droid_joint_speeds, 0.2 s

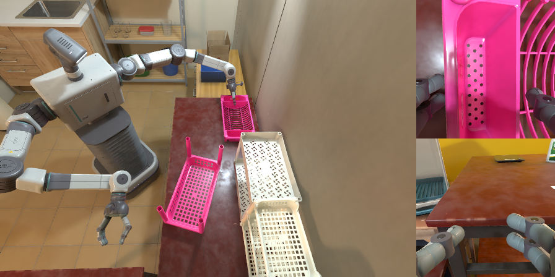R joints 118 33 -128 99 28 -93 -146, 776 -301 255, 69 -67 -26, -69 -72 1, 46, tips 0 -32 145, 12 31 147, -12 31 147. L joints 66 85 -79 42 -52 58 -102, 494 832 55, 35 -2 -94, 64 -73 25, 88, tips 0 53 146, 12 -51 147, -12 -51 147. Torso joints 158. Camera 1124 -161 1138, -39 44 -81, 72 69 3

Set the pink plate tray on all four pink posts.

[0.00, 0.00, 0.00, 0.00, 0.00, 0.00, 0.00, 0.64, 0.000, 0.000, 0.000, 0.000, 0.000, 0.000, 0.000, 0.000, 0.000, -0.05, -0.10, -0.01, -0.12, 0.06, -0.03, -0.07, 0.30, 0.000, 0.000, 0.000, 0.000, 0.000, 0.000, 0.000, 0.000, 0.000, 0.000]
